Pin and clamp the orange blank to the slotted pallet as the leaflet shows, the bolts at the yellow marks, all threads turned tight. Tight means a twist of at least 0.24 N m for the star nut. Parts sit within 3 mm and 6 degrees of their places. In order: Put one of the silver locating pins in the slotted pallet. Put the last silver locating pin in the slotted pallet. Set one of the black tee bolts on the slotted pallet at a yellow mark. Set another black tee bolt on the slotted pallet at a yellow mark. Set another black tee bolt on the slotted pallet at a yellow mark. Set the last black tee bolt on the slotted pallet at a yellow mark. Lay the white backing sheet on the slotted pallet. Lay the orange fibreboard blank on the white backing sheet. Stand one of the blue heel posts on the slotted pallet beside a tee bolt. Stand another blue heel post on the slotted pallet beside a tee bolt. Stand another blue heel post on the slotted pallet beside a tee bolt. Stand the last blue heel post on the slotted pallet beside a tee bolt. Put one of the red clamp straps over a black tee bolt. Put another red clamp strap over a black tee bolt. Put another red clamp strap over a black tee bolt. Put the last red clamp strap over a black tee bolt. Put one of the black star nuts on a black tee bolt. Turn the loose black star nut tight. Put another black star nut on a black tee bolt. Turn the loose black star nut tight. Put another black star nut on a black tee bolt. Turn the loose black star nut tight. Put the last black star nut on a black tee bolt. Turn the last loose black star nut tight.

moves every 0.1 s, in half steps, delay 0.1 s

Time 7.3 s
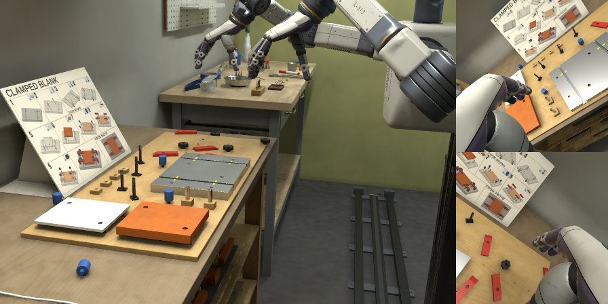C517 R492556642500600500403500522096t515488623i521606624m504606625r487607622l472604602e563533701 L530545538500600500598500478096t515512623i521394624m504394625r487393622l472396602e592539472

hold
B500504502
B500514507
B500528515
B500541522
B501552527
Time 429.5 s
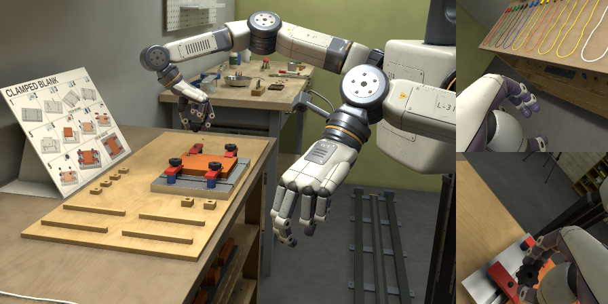C517 R479595611504600503599496516025t515526624i524566625m506567625r490543556l478542551e525532630 L530586422496600499572504569032t515477624i523430626m506430625r490460566l478461559e625550405

Rt502521494i498489497
Rt501517495i498491497m500491497
Rt501513497i498493498m500493498
R500502500t501513497
R500514500t501515496
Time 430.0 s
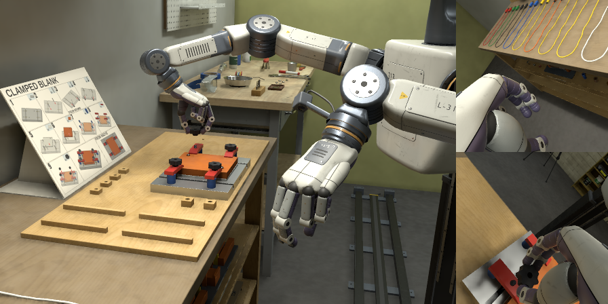C517 R479596611504600503599496516026t515525624i524566625m506567626r490543556l478542551e525532630 L530586422496600499572504569032t515477624i523430626m506430625r490460566l478461559e625550405

R500528500t502517495i499492498m500492497
R500534500498500498500t502518495
R500534498t502519495i499491498m500491497
R500526498t502520494i498490497m500490496
R500518500
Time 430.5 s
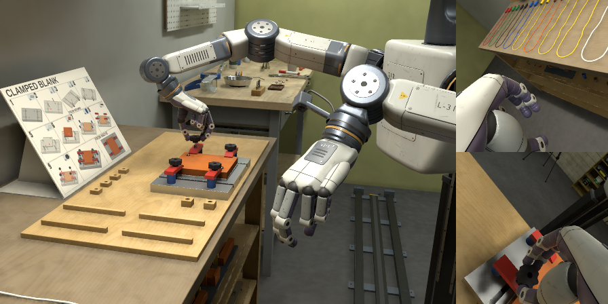C517 R479604610505600502599495516026t515526624i524566625m506567626r490543556l478542551e524536629 L529586422496600499572504569032t515477624i523430626m506430625r490460566l478461559e625550405

R500508500
hold
Rt502523493i498489497m500489496
hold
Rt502524492i498488496
Rt502527491i498487496m500487495
Ri498486496
Rt502528490m500486495
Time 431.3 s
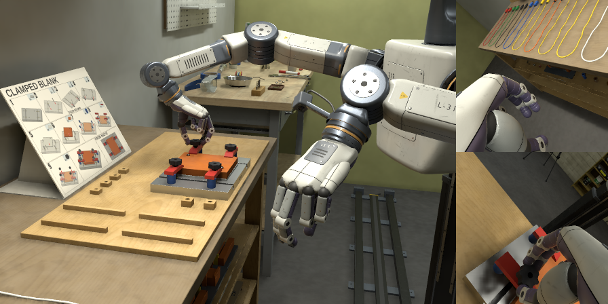C517 R479605610505600502599495516026t515526624i523566625m507567626r490543556l478542551e524537629 L530586422496600499572504569032t515477624i523430626m506430625r490460566l478461559e625550405

Rt502527491m500487495
Rt502525491i499487496
Rt502524492m499488495
Rt502523493i499488497
Rt501522494i498489497m499489496
Rt501521494
hold
Rt502520494m500490496
R500502500500516500500i498490497
R500502500500560500500
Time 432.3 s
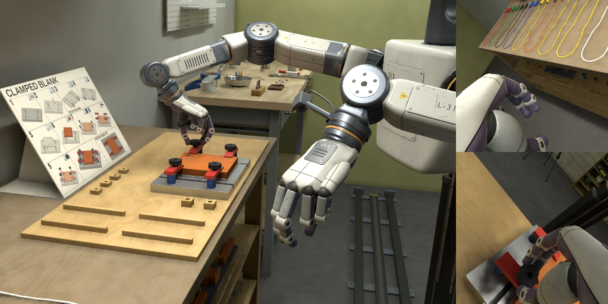C517 R479605610505600502599495512026t515526624i524566625m506567625r490543556l478542551e524537630 L530586422496600499572504569032t515477624i523430626m506430625r490460566l478461559e625550405

R500502502498600500500t502522493i498489497m500489496
R499502504498618500500
R501502504498622500500t503524493i498488497
R502502502498622500500e565518611
R502502500498622500500
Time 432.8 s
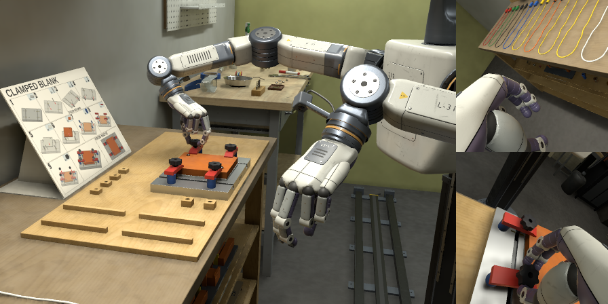C517 R479605611504600498575495433025t515526624i524566625m506567625r490543556l478542551e533542648 L530586422496600499572504569032t515477624i523430626m506430625r490460566l478461559e625550405

R500502502500624500500t503522493
R500502502500622502500t503521494i498489497
R500502500498618502500
R502502500498612502500t503520494m500490496e585496567
R500502500498596502500i498490497
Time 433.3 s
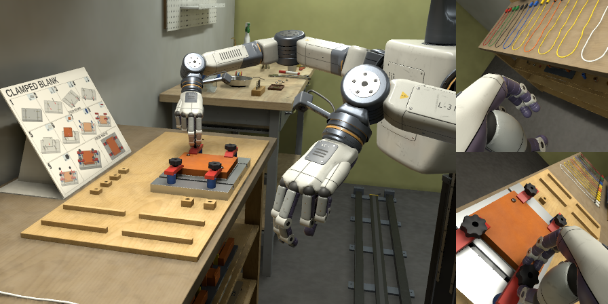C517 R479605611500600496472496404025t515526624i524566626m506567625r490543556l478542551e555543670 L530586422496600499572504569032t515477624i523430626m506430625r490460566l478461559e625550405

R500502500500582502500t503519495
R500502500500576502500t503520494
R500502500500574502500t503521494i498489497
R502502498498570502500e522510513
R500502498500568500500t503522493e508524508
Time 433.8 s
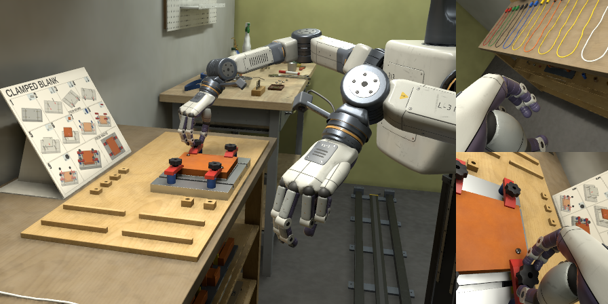C517 R479605610497600497422495438026t515526624i524566625m506567625r490543556l478542551e564542676 L530586422496600499572504569032t515477624i523430626m506430625r490460566l478461559e625550405

R500502500500572500500
R498502502500580500500
R498502500500584500500i498488496m500489496
R498502500500594500500t504522493
R498502500500608500500
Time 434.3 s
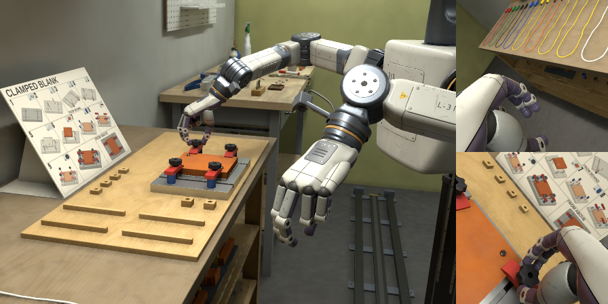C517 R479605610495600499400495500025t514526624i524566625m506567625r490543556l478542551e558544673 L530586422496600499572504569032t515477624i523430626m506430625r490460566l478461559e625550405

R498502500502618500500t504523493m500488496
R498502500502622498500t504524492i498487496e403476412
R498502498502606498500t504525492
R498500500502574498500t504524492
R500500500502540498500t502512497i498494498m500494498
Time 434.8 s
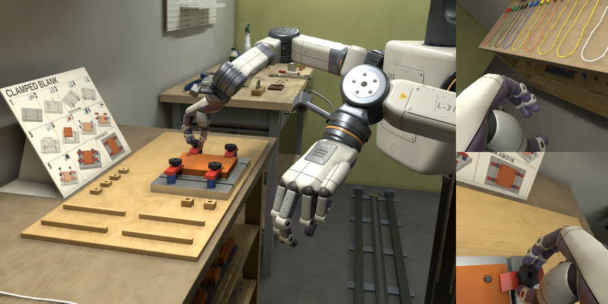C517 R479605610496600503442495581025t515526624i524566625m506567625r490543556l478542551e539540656 L530586422496600499572504569032t515477624i523430626m506430625r490460566l478461559e625551405

Rt501500500i499500500m500499500
Rt500498500i500502500m500502500
Rt500496500i500504500m500504500
Rt500495500i500507500m500506500r500499502l500499501
Rt500495500m500505500r500500504l500500503
